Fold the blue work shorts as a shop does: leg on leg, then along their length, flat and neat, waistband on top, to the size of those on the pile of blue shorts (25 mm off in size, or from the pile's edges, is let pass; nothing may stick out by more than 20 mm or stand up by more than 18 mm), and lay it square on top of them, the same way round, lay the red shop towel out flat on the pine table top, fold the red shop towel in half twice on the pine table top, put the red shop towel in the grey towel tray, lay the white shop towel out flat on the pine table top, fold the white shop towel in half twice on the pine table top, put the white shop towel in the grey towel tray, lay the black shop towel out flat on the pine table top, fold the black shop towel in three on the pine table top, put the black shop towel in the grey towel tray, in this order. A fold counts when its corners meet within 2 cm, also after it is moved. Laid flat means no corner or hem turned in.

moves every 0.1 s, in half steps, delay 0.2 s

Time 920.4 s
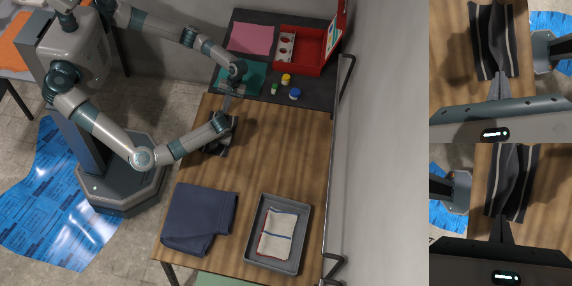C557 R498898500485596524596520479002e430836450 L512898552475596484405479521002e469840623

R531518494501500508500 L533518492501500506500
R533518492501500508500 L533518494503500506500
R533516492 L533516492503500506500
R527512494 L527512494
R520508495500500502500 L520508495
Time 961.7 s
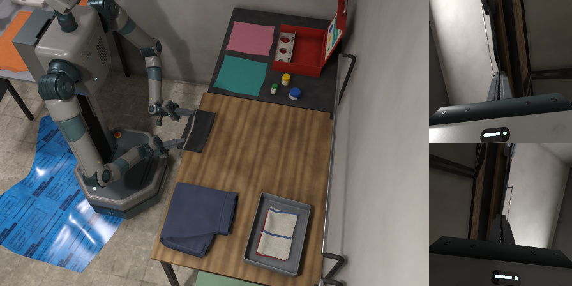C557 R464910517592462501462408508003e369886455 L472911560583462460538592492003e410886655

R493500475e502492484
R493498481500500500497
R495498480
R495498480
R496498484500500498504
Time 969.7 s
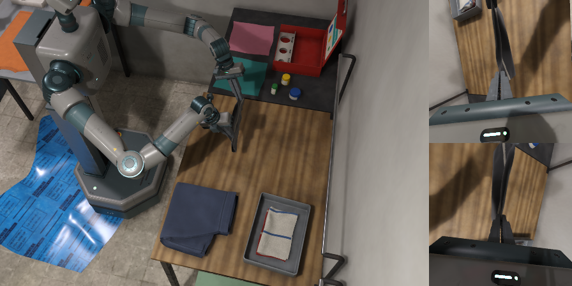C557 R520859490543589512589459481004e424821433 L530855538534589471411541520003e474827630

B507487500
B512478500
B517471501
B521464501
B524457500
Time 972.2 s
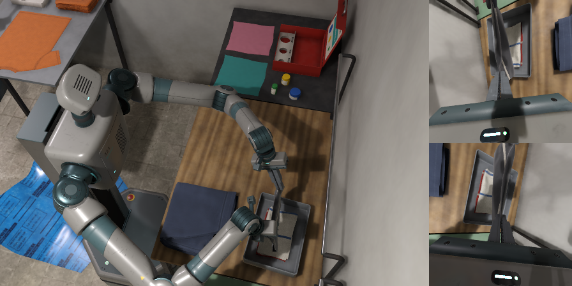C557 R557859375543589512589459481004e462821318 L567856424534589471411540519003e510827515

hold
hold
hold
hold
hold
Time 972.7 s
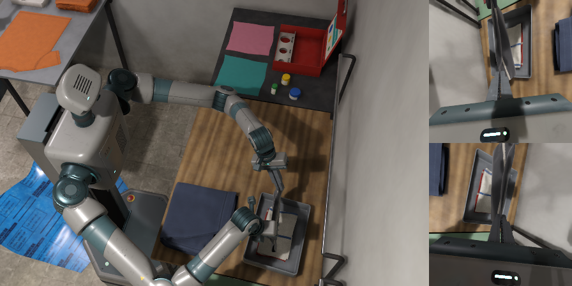C557 R557859376543589512589459481004e462821318 L567855424534589471411541519003e510827515

hold
hold
hold
hold
hold
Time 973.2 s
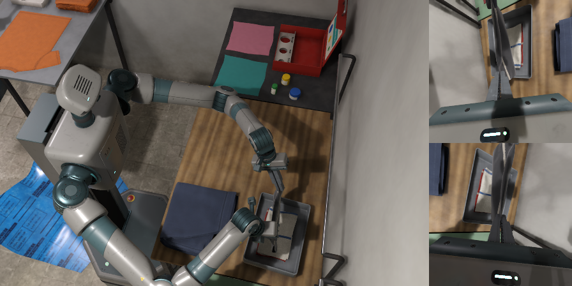C557 R557859376543589512589459481004e462821318 L567855424534589471411541519003e510827515

hold
R502500500 L504500498
R506504497500502500500 L513504494500502500500
R511510495500504500500 L523508489
R517516492500504500500 L531510486500504500500
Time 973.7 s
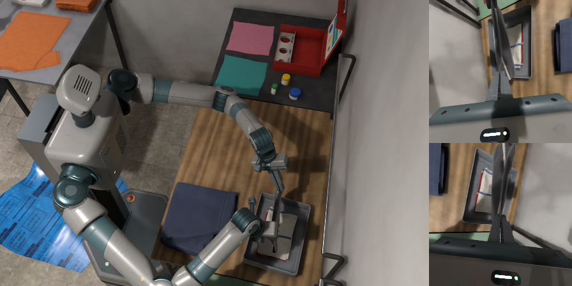C557 R557859375543589512589459481004e462821318 L567856423534589471411541519003e510827514

R519518492500504500500 L536510483500504500500
R521518489500506500500 L538512483500506500500
R519518490500506500500 L538514485500506498500
R521518489500506500500 L536514485500506498500
R521520491500506500500 L536516485500506498500
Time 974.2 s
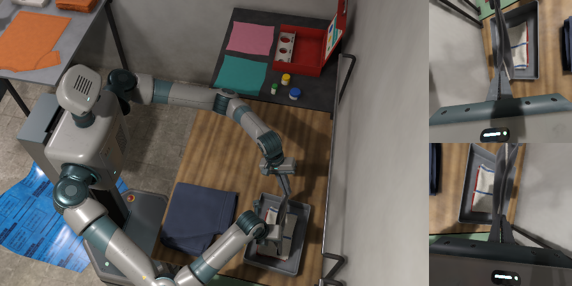C557 R562863373544589511589460478004e463822320 L575859420533590470411540522003e511825509

R521522491500506500500 L536516485500506500500
R519524494498506498500 L535518488500506500500
R519528494498506498500 L535518488
R521530493 L535520490500504498500
R521532493 L535522490
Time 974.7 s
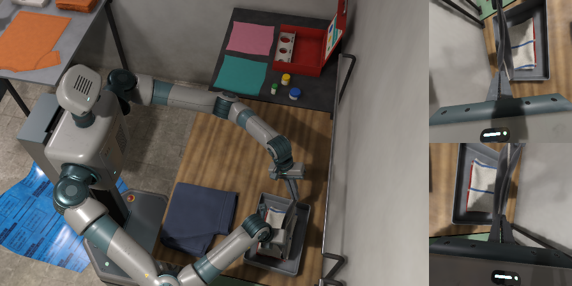C557 R566868371544589509588459474004e465824322 L583863417532590469412540526003e511824504

R521532493 L533526490
R519534494500502498500 L531526490498500498500
R520536496 L527528493
R516540496 L523530493500498496500
R508540499500500496500 L516534498500498496500
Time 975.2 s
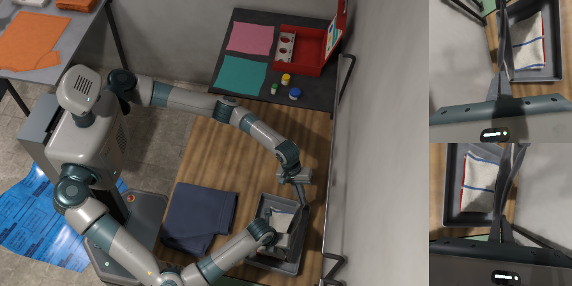C557 R571876370545589508587458473004e466827325 L590868414532589468413541527003e511824498

R500542500 L504536500499500494500
R492536503497500494500 L490534503497500494500
R484530504497500494500 L477530507497500494500
R477522509499500494500 L467524512497500494500
R473516509499500494500 L462518515
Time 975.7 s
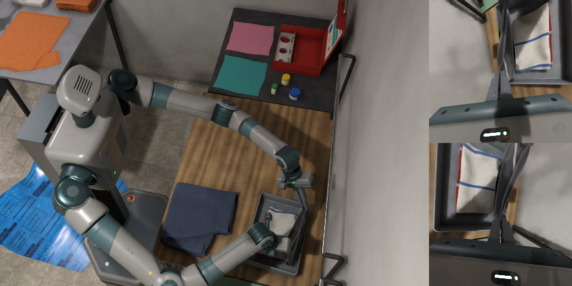C557 R572884370547588507586456474004e464832326 L591876414536588467414544526003e510829499

R473514509499500494500 L459518513500500496500
R473516509499500494500 L461518513500500496500
R475516509499500494500 L461522511499500494500
R475518507 L463524513497500494500
R475520507498500496500 L463526513
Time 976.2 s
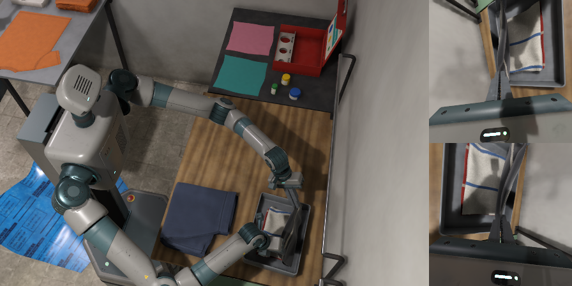C557 R567888371551586506584452474004e459836323 L584880417539586467416548525003e507836507

R475520509498500496500 L465526512498502496500
R473522509497500494500 L465528512500502496500
R473520509 L465528510499502494500
R473518507499500494500 L465526510497500494500
R473518507499500494500 L465524510497500494500
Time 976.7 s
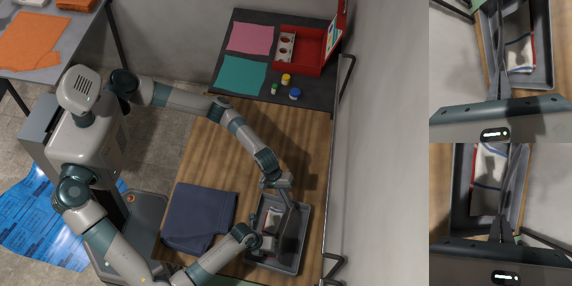C557 R562892373554584505582449475004e455840321 L577886419542584465418551525003e503843513

R473518509499500494500 L463526511
R473520511497500494500 L463526511500500496500
R471520510497500494500 L463526513499500494500
R471518508497500494500 L463524513
R471516508499500494500 L461522513497500494500
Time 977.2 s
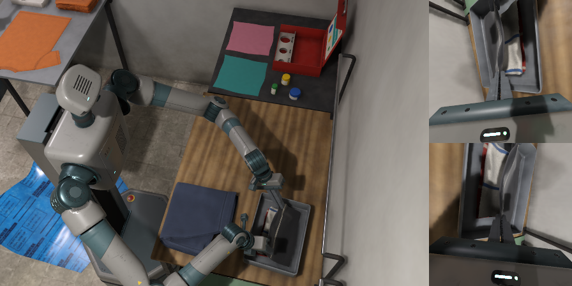C557 R557897374557582504580445476004e450844319 L570892421545582464420555525003e499849519

R473514507499500494500 L463520511497500494500
R477512509499500494500 L469516510497500494500
R483510506 L475510507
R491504505 L485504506500500496500
hold
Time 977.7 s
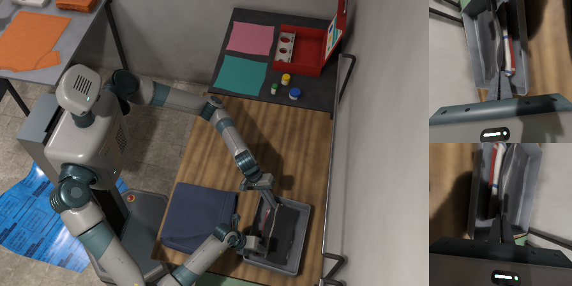C557 R551900376561579503578442476004e446848318 L563896423548579463422558523003e494854524

hold
hold
R498496500498500498510 L498498500500500500510
R498494500498500498514 L498496500500500500515
L498494500
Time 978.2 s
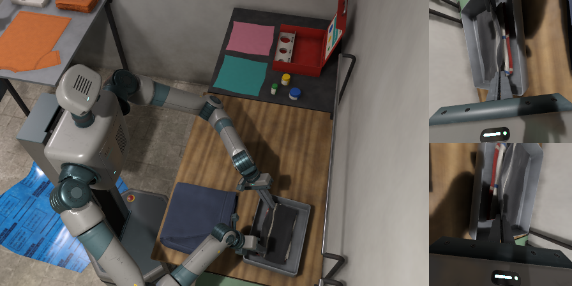C557 R551900376561579503577441476018e446848318 L562896423549579463423559524018e494854525

R498494500500500500500
L498494500
hold
hold
hold
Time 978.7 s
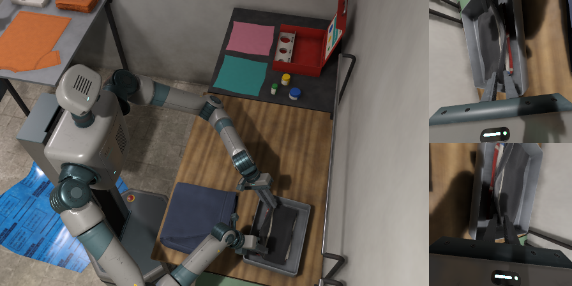C557 R551900376561579503577441476018e446848318 L562896423549579463423559524018e494854525

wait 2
R492492503 L494492503
R487484506e501490494 L489486505
R481474506 L483476506
R477466507 L479470507
R475462507 L479466507
R475460509 L479464507
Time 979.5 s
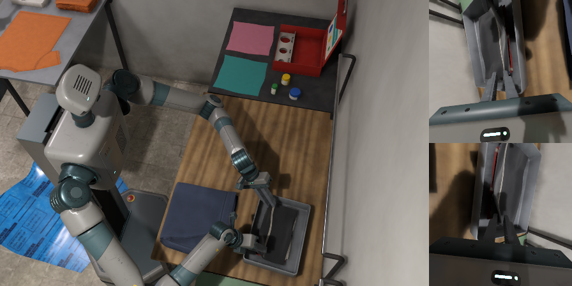C557 R549897377561579503577441476018e445846316 L560893424549579463423559524018e494853526

R475460509 L479462507
R477458509 L479462507
R477458507 L481462506
R479456507 L481464506
R479458507 L483464506
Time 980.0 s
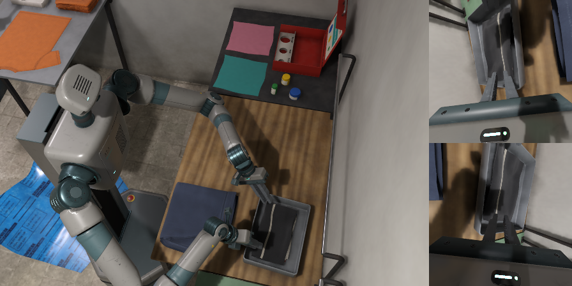C557 R544889378561579503577441476018e445844314 L556886425549579463423559523018e495851528

R481456506 L483464506
R481456506 L482462504
R481458506 L482464504
R483464506 L484468504
R486472504 L488476503
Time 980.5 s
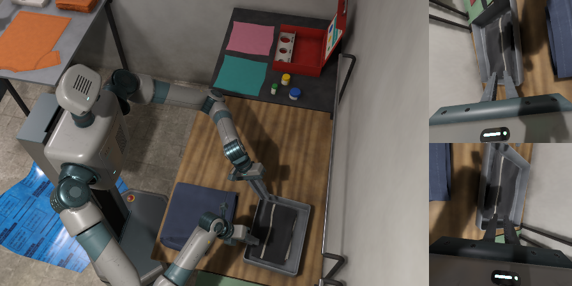C557 R540880379561579503577441476018e446841312 L553878426549579463423559523018e496849529

R492482503 L492484503
hold
hold
hold
R492486501500500500512 L493486507500500500511
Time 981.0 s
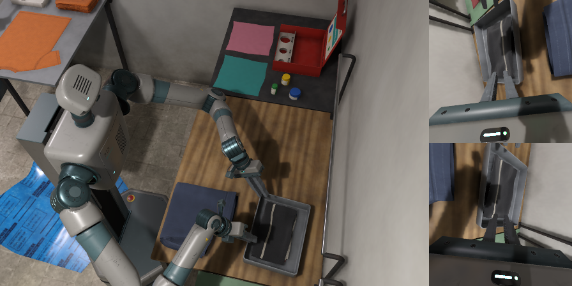C557 R539877380561579503577441476018e446839312 L552875426549579463423559523018e497848529

R482472498500500500529 L486470514500500500529
R469452496 L477452527
R457442491500500500518 L470442538500500500518
R448438488 L465440547
R442438487500500500521 L464440551500500500520
R440442485 L463444557
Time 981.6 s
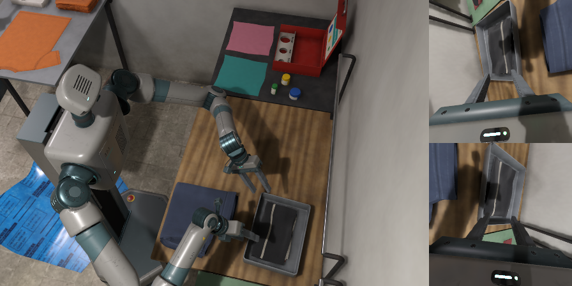C557 R534870379561579503577441476065e445835309 L548868431549579463423559523065e498844534

R438446486500500500517 L463448561500500500518
R434450484 L462452563
R434452484500500500515 L464456567500500500515
R431454482 L462458567
R433458482500500500507 L464462569500500500507
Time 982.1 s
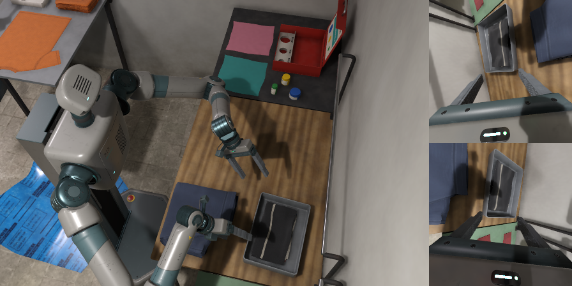C557 R521858375561579503577441476116e440830302 L541857443549579463423559523116e496839545

R442466485 L469470558
R456474487 L477476545
R473484493 L485486526
hold
hold
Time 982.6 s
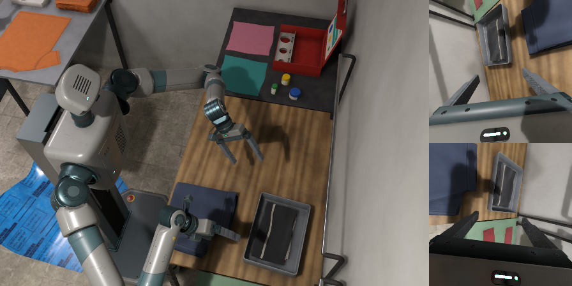C557 R510851372562579503577441476125e434825297 L535851455549579463423559523125e493835556

hold
hold
hold
hold
hold
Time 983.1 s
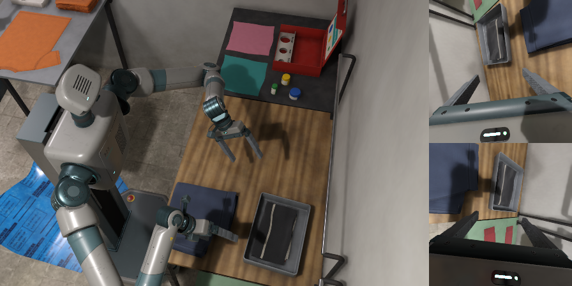C557 R509851372561579503577441476125e434825297 L534850456549579463423559523125e492835556

hold
hold
hold
hold
hold
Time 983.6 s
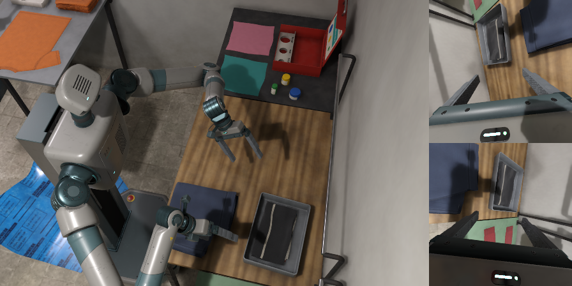C557 R509851372561579503577441476125e434825297 L534851456549579463423559523125e492835556

done
